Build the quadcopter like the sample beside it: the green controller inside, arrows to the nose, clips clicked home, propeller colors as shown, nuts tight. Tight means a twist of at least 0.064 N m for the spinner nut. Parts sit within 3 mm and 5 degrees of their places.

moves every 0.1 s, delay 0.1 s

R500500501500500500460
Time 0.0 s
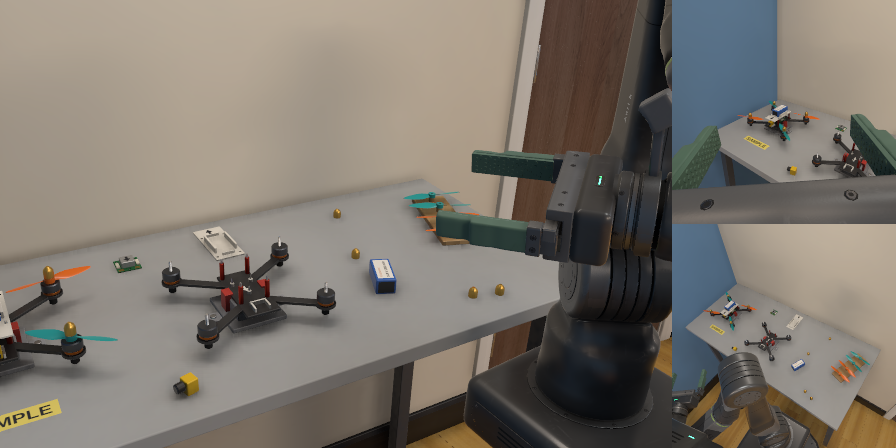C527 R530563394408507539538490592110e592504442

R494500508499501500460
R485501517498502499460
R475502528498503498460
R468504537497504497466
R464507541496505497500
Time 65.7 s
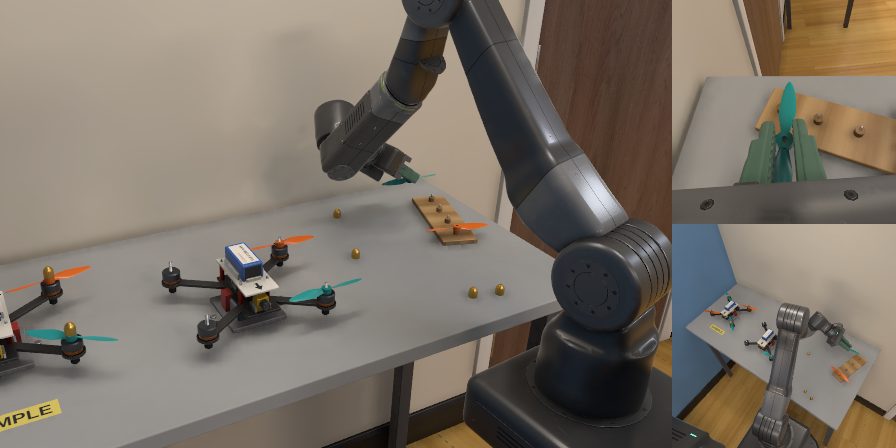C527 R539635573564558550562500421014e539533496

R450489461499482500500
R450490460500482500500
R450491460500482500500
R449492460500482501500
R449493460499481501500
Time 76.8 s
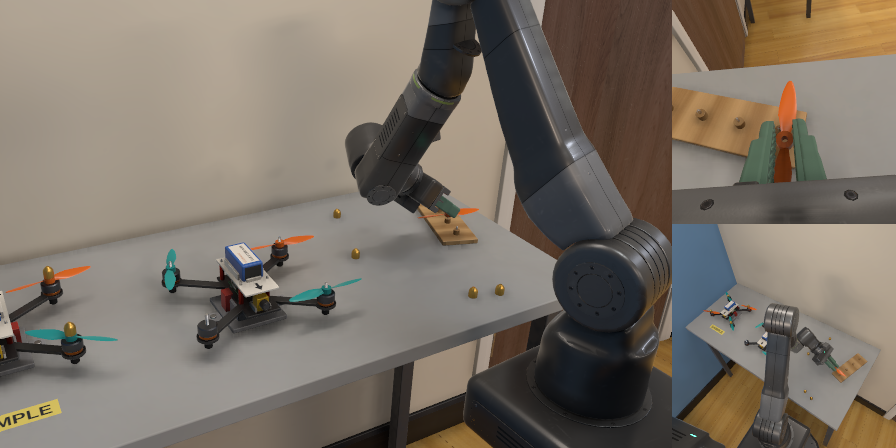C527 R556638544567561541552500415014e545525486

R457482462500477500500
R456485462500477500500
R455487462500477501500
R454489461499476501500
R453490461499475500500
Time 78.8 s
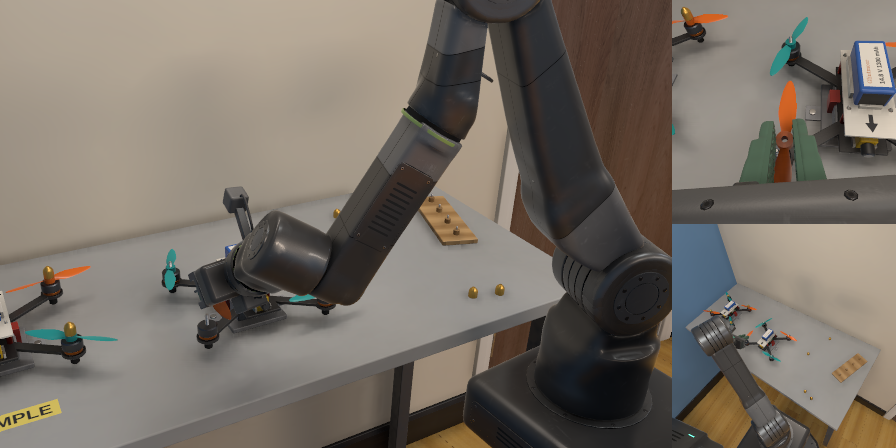C527 R460632456450561561577499563014e538519431

hold
R500501500
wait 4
R501499501
hold
R501500501
R501500501
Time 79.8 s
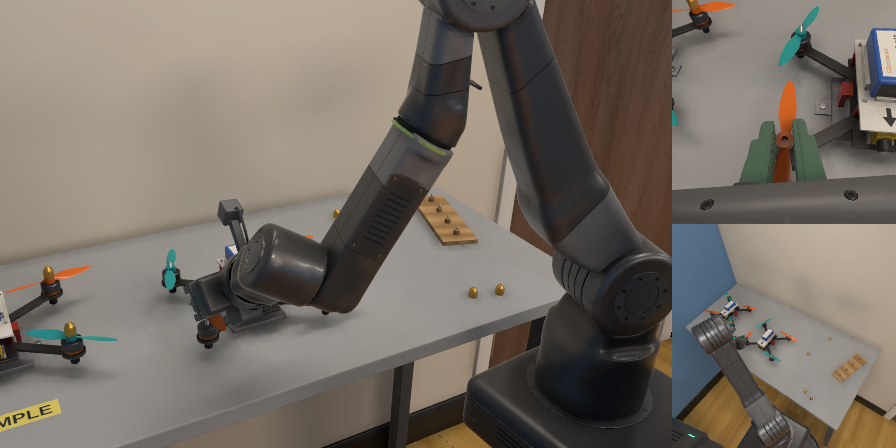C527 R459635456449562560577500564014e535521431

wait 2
R501501501
R501503501
R501504501
R501504500
R501504500
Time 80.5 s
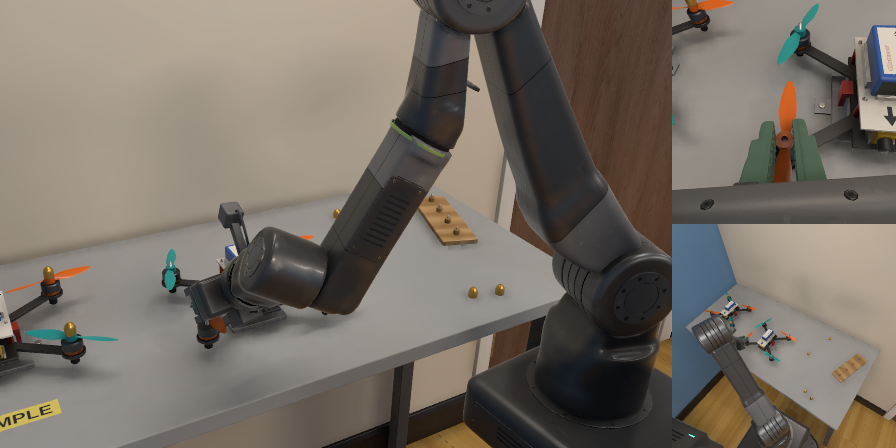C527 R459636456449562560577500564014e534522431

R501504500
R501505501
R501505501
R501504501
R501504501
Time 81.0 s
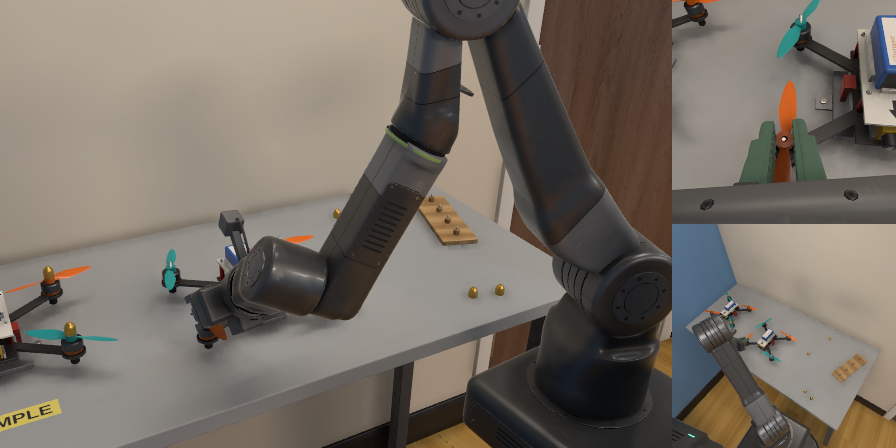C527 R459639456449562560576500564014e532524431

R501505501
R501505501
hold
hold
R501499500
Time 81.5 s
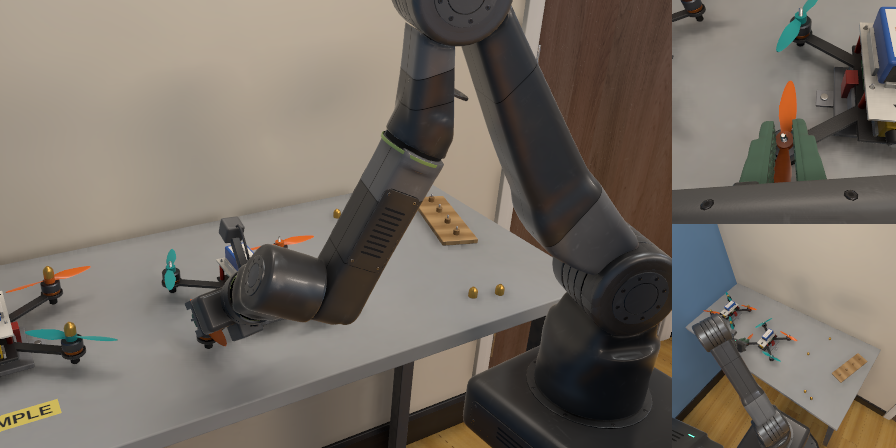C527 R459641456449562560576500564014e530525431

hold
hold
hold
R500500501500500500522
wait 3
R501499500
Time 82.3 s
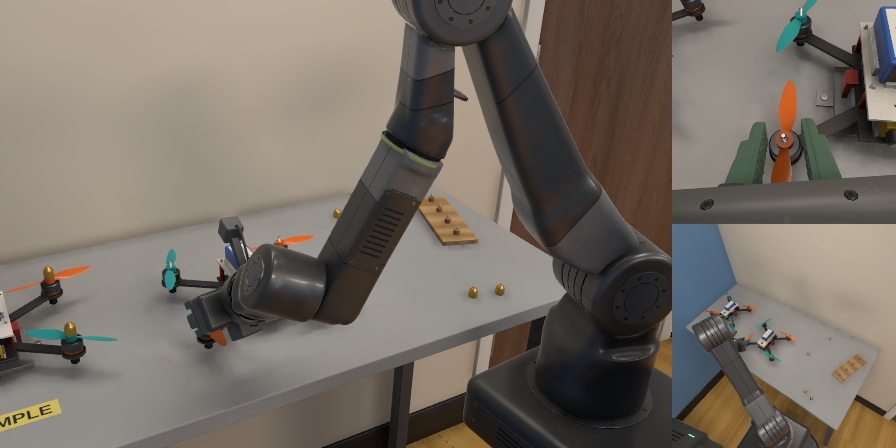C527 R459641456450562560576500564036e530525431

hold
hold
R501495501
R502490501
R511484504498502500500
R521480509495506500500
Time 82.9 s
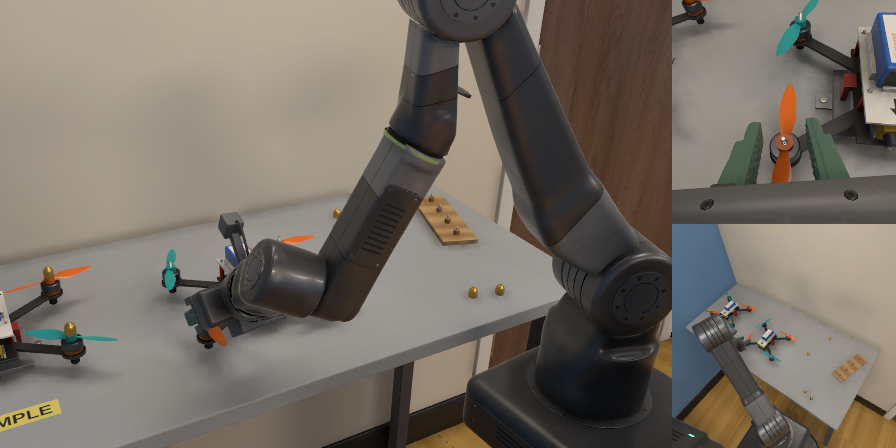C527 R459639456450562560577500564036e532523431

R537482516490512500500
R551489522486517499500
R559495525484519499500
R560500525483520499500
R560504524483521498500
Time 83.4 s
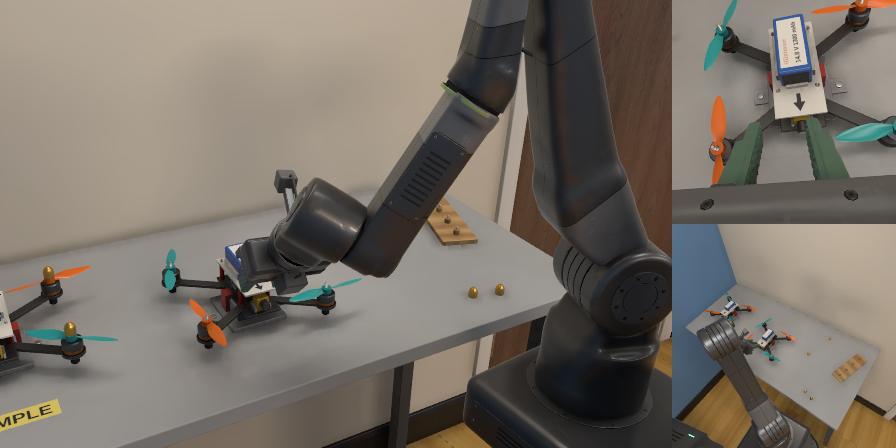C527 R481632466464574556589510544036e551512437

R560506524483521498500
R560507524483521498500
R560508523483520498500
R560510523484520498500
R559511523484520498500
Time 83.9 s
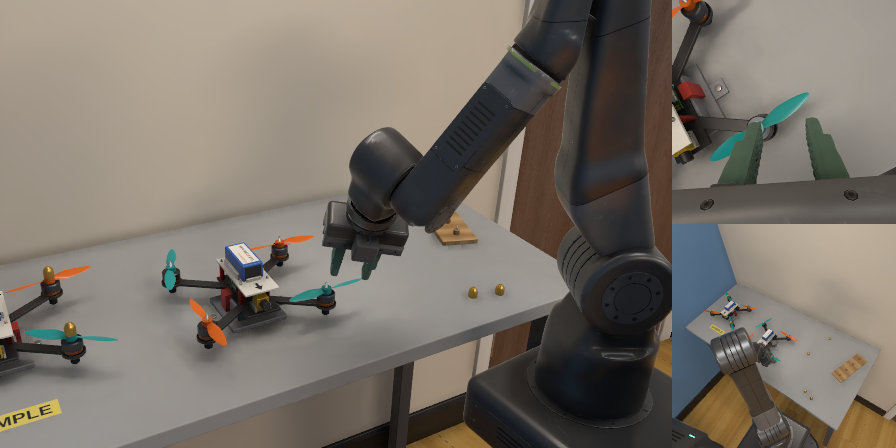C527 R513635479485591538599515503036e571506444

R557512522484519498500
R555512521485518498500
R552512520487517498500
R548513519488515498500
R543513517490512499500
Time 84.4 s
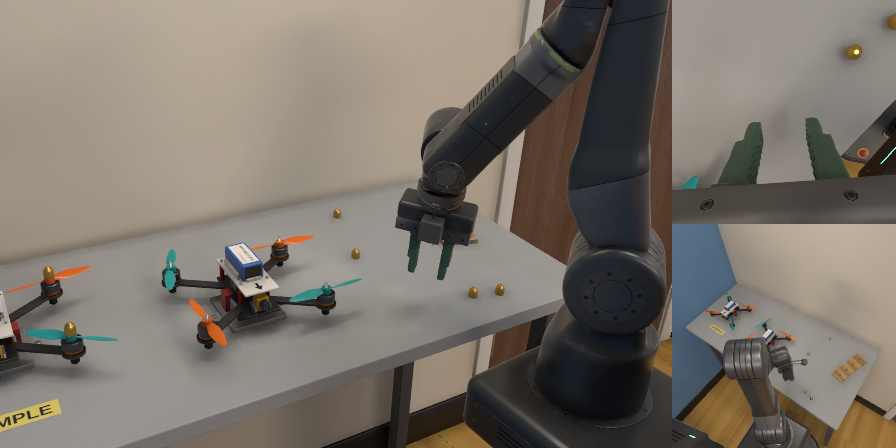C527 R543641491497599514593508465036e579505450

R537513515492510499500
R529512512495507498500
R521510510497504498500
R512506506
hold
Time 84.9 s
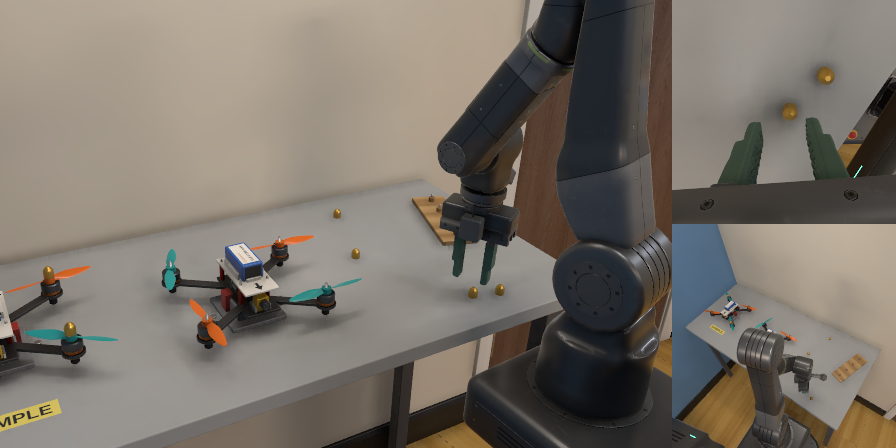C527 R561648499499600500587501450036e576506460

hold
hold
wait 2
R500500499
hold
hold
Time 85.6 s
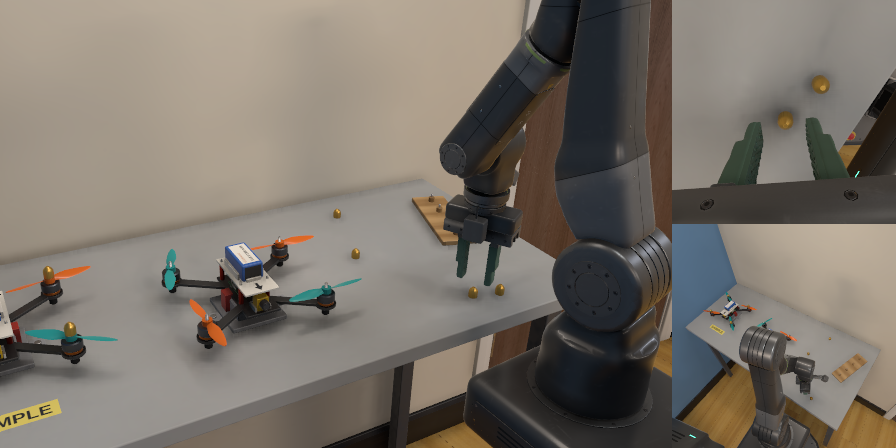C527 R562649499500600500587500450036e576507461

R500507499
R500514498
R500516498
R500513499
R500509499
R500505499
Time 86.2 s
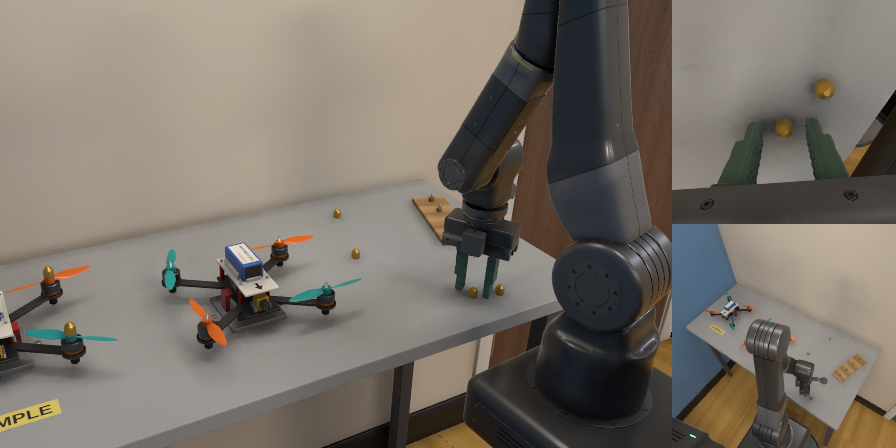C527 R562655498500600500587500450036e569509468

hold
R501500500
hold
hold
R500500500500500500473
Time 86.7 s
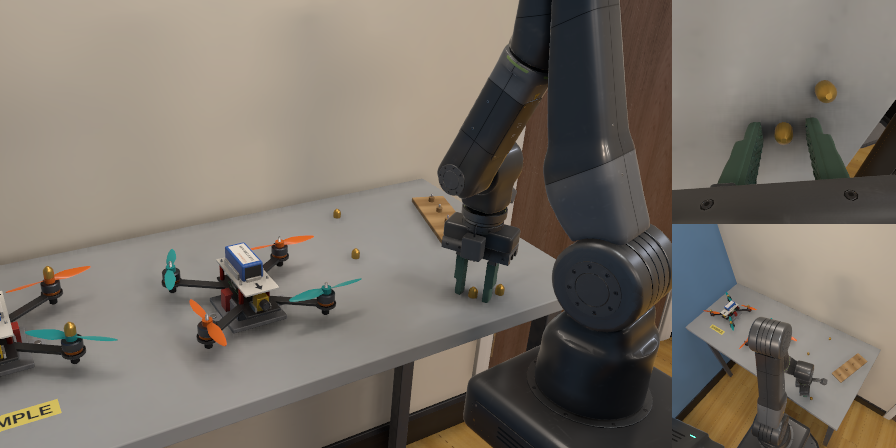C527 R562656498500600500587500450036e568510469

hold
hold
hold
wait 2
R500498500
R500493500500500500495
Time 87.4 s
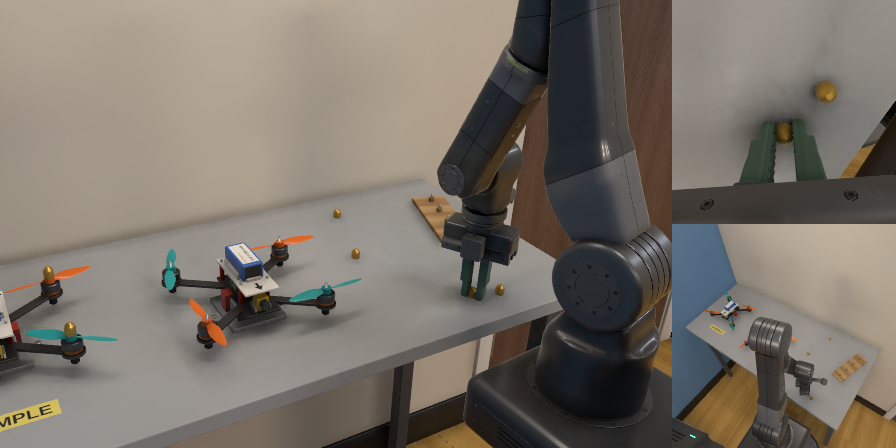C527 R562656498500600500587500450014e567510469

R499486499500499500500
R493478497500494500500
R484473494500487500500
R470472490500476500500
R457474486500466500500
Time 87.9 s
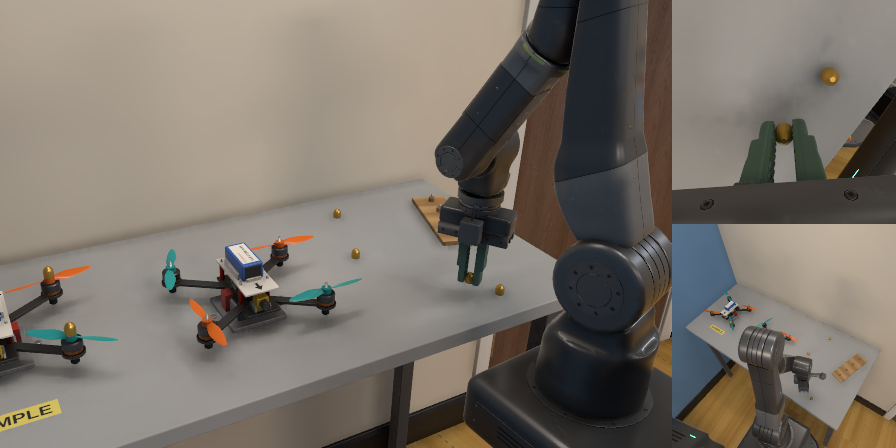C527 R558647497500600500591500459014e576506459

R451478484499460500500
R449483484499457501500
R447487483499456501500
R446490483499455501500
R446493483499454500500
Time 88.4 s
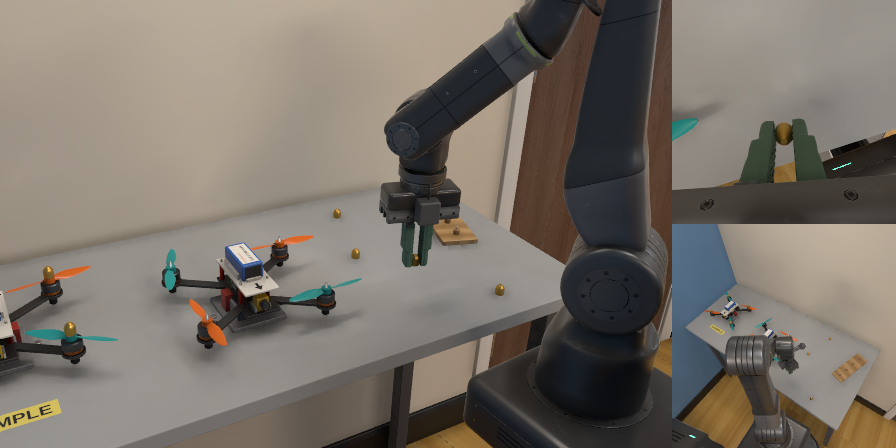C527 R532636488500600500595500531014e576505451

R447495483500455500500
R452499485500460501500
R459503487499466501500
R472508491499477501500
R484510495500488501500
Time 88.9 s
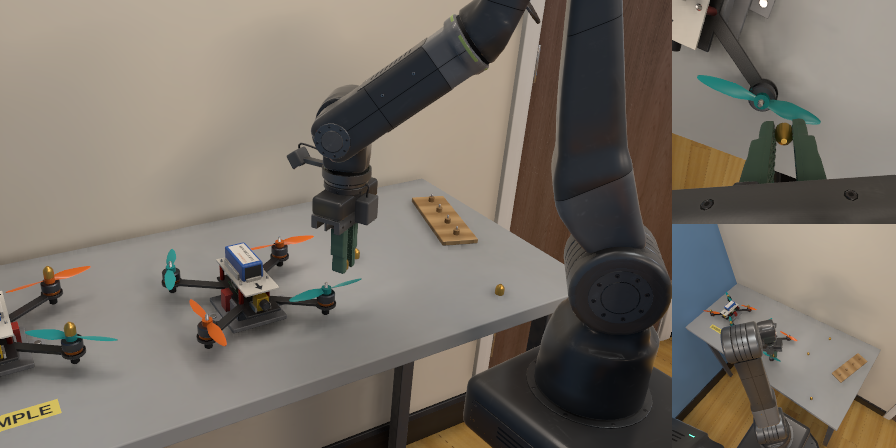C527 R505634479500600500545500589014e562508450

R493506498500495500500
R499502500
hold
hold
hold
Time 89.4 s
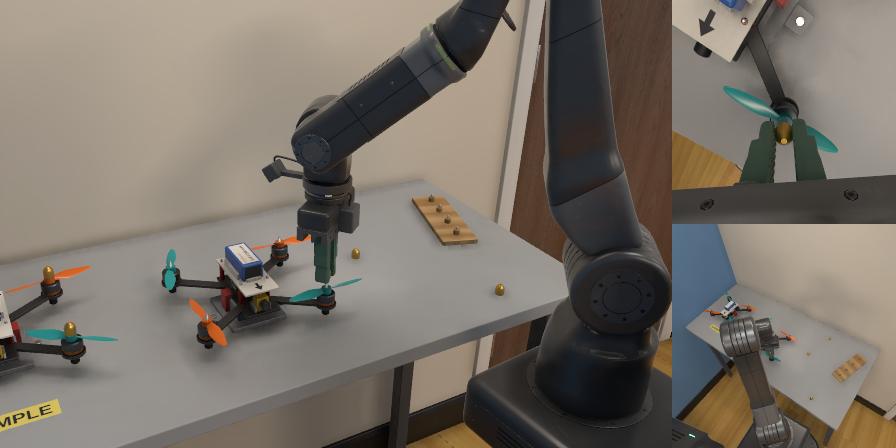C527 R501637478500600500535500594014e557510451

hold
hold
hold
R501499500
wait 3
R501501500
R501502500
R501503500
R501504500
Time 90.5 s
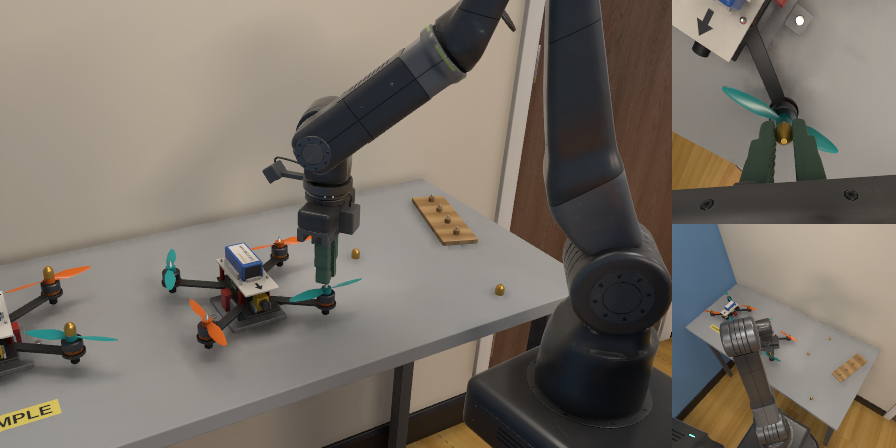C527 R501638478500600500535500594014e557510451

R501504500
R501503500
R501503500
R501504500
hold
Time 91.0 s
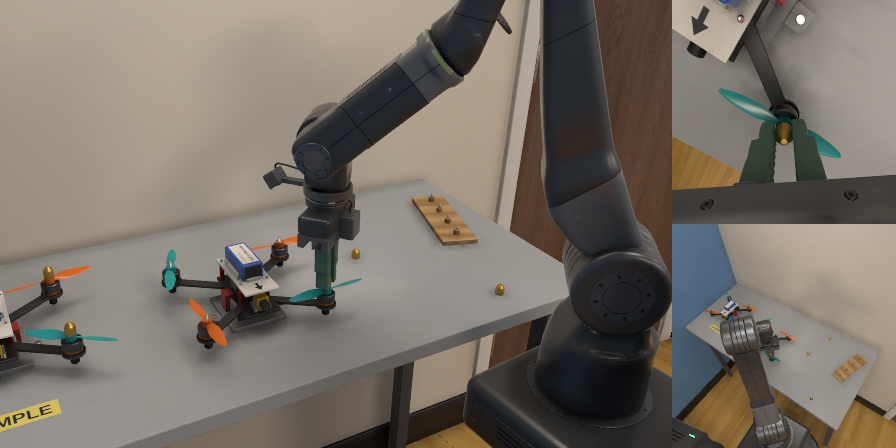C527 R501640478500600500535500594014e555511451

hold
R501500500500523501500
R501500500500547501500
R501500500500555500500
R501500500500556500500
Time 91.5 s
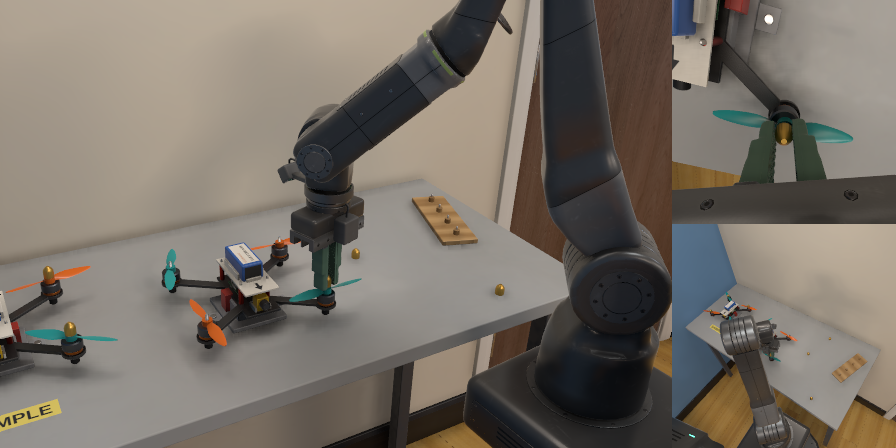C527 R501640478500600500572500569014e555511451

R501500500500556500500
R501500500500556500500
R501500500500556500500
R502500500500556500500
R501500500500556500500
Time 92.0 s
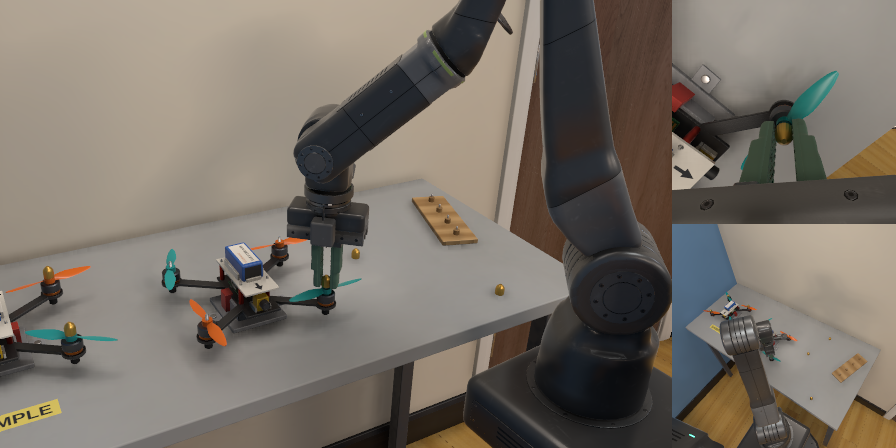C527 R501640478500600501595500470014e555511451

R501500500500556500500
R501500500500556500500
R501500500499556500500
R501500500500556501500
R501500500500556500500
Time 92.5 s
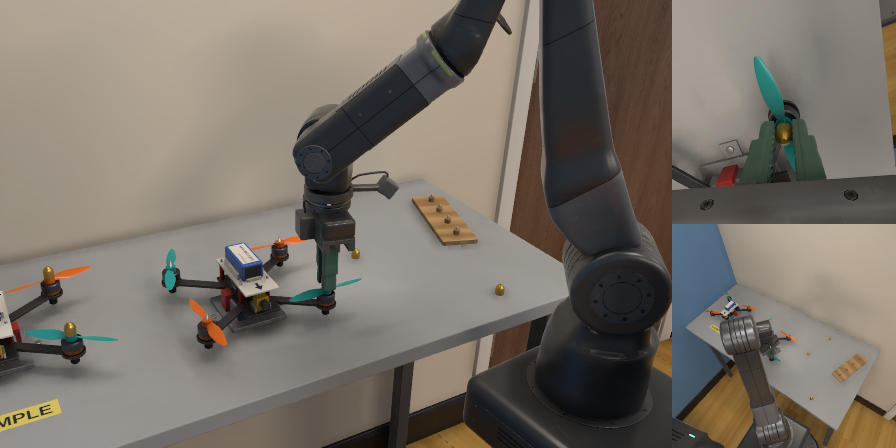C527 R501640478500600500520500402014e555511451

R501500500500556500500
R501500500500556500500
R501500500500555500500
R501500500500555500500
R501500500500556500500
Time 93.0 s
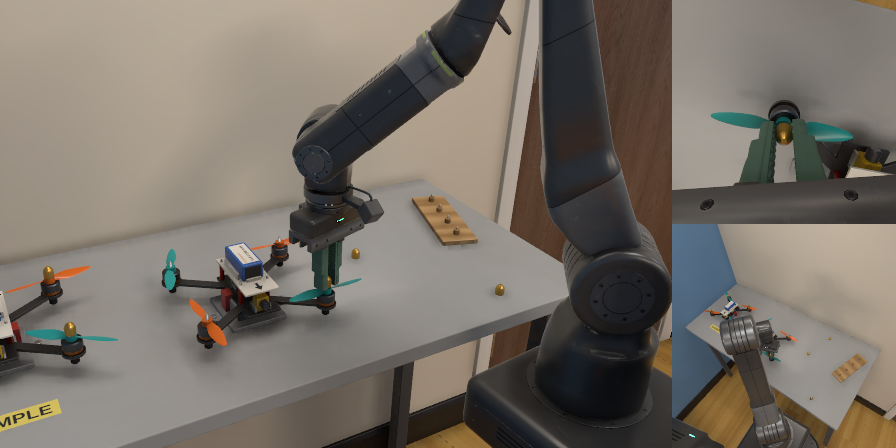C527 R501640478501600500425501434014e555511451

R501500501500556500500
R501499501500556500500
R501499501500556500500
R502499501500556500500
R502499501500556500500
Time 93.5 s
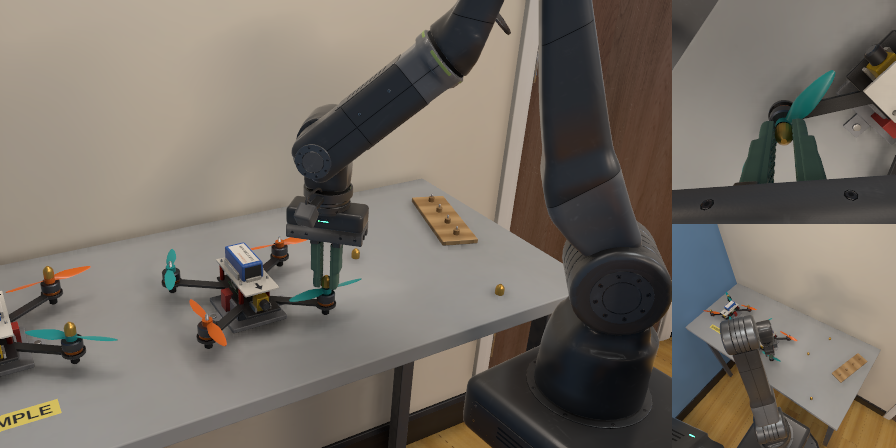C527 R501640478500600499406501534014e555511451

R502499500500556500500
R502499500500556500500
R502499500500556499500
R502499500500552499500
R502499500500532500500
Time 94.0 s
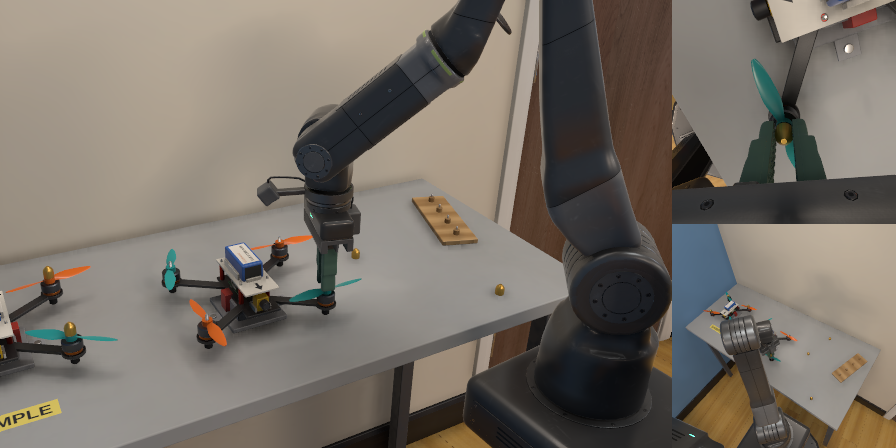C527 R501640478500600499483500599014e555511451

R502499500500511500500
hold
hold
R502499500500499500510
R502499500500499500508
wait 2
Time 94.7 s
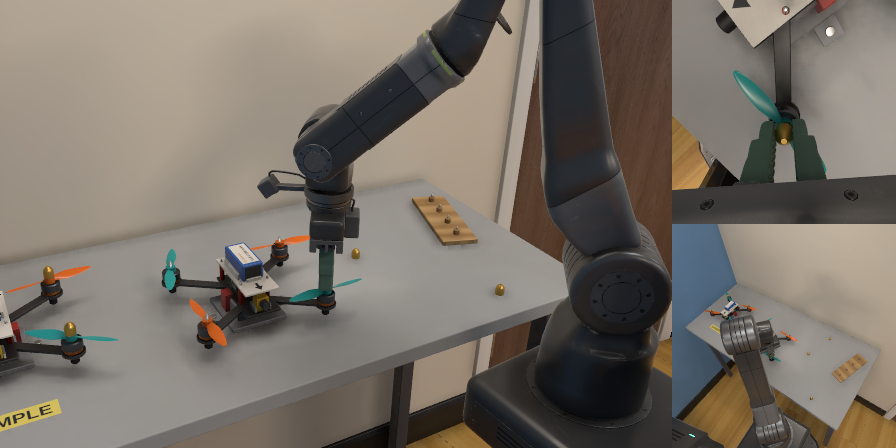C527 R501640478499600499502501600014e555511451

R501499500500496500500
R501500500500475500500
R501500500500453500500
R501500500500443500500
R500500500500441500500
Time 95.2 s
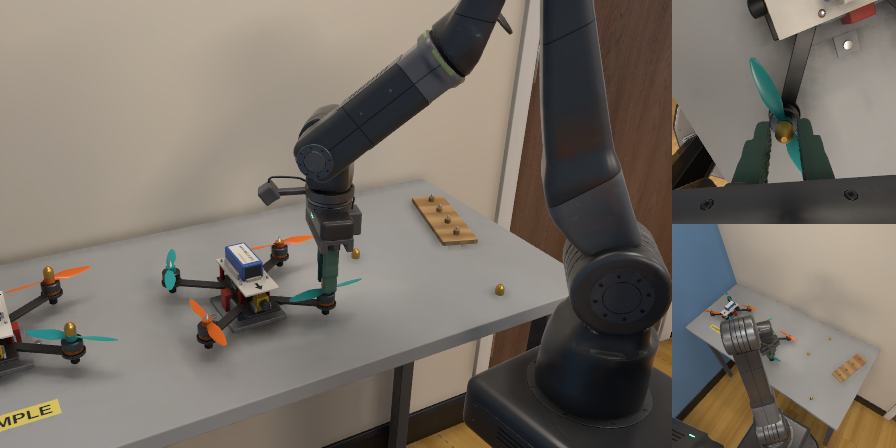C527 R502640478500600499466501594022e555511451

R500499500500440500500
R501499500500441500500
R501500500500441501500
R501500501500441501500
R501499501500441500500
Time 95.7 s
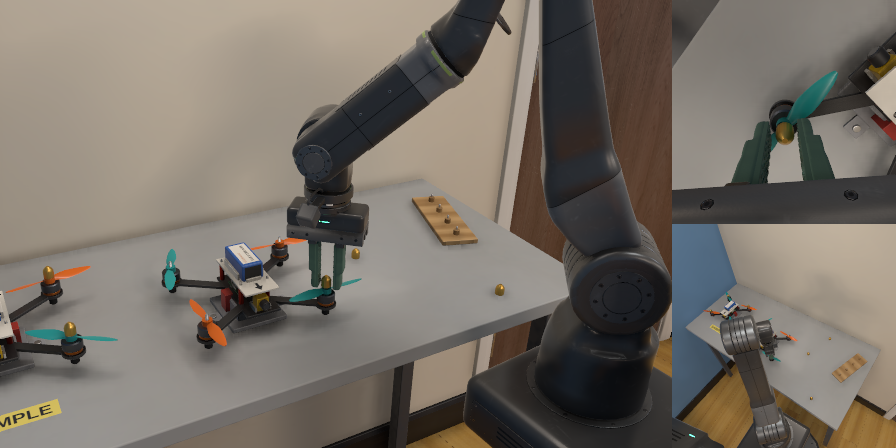C527 R501640478500600500400500510022e555511451

R501499500500441500500
R501500500500441500500
R501500500500441500500
R501500500500441500500
R501499500500441500500
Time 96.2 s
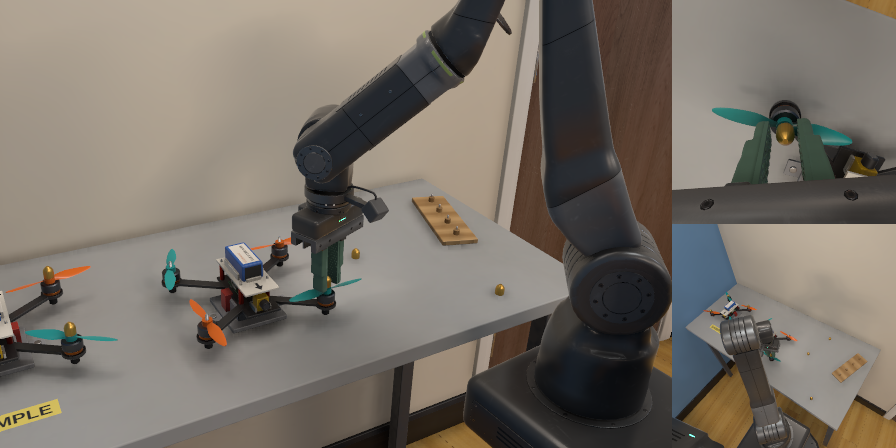C527 R501640478500600500448500415022e555511451

R501499500500441500500
R500499500500441500500
R500500500500441501500
R501500500500440501500
R501499500500440500500
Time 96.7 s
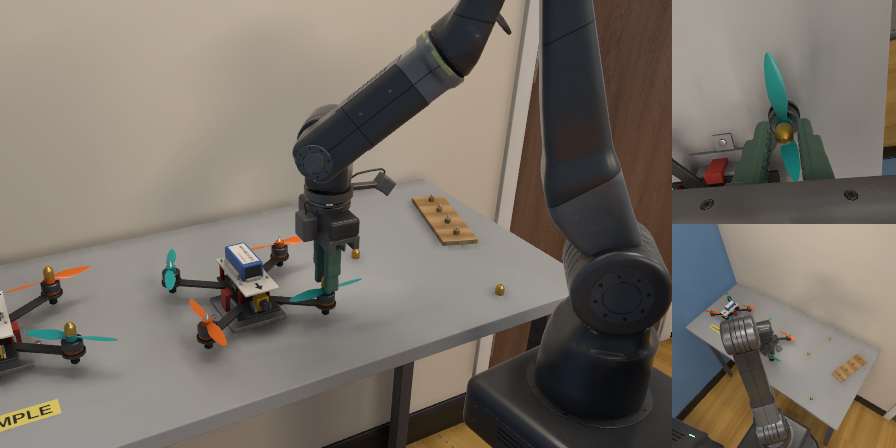C527 R501640478500600500554500416022e555511451

R501499500501441500500
R501500500500441500500
R501500500500445500500
R501499500500466500500
R501499500
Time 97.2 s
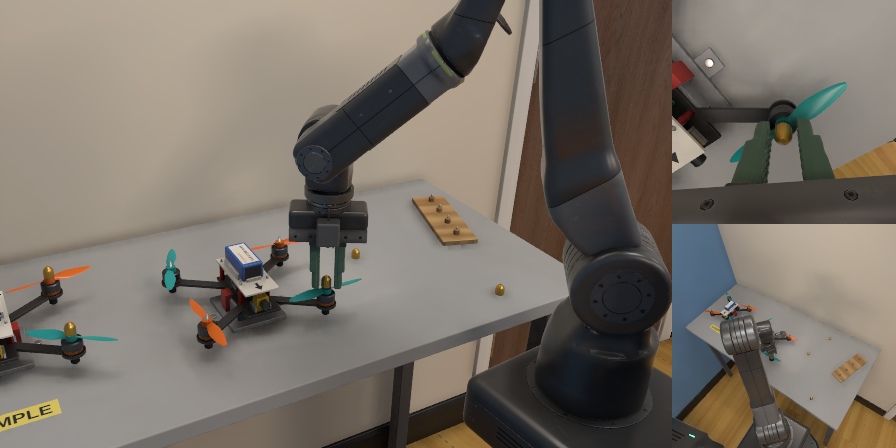C527 R501640478500600500599500511022e555511451

hold
R501500500500500501500
hold
R501499500500500500500
hold
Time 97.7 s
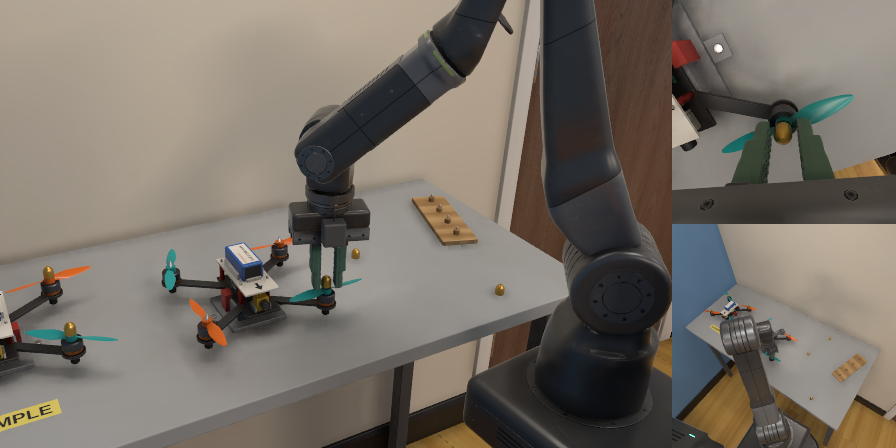C527 R501640478499600500598501521022e555511451

R501500500500500500487
hold
hold
hold
hold
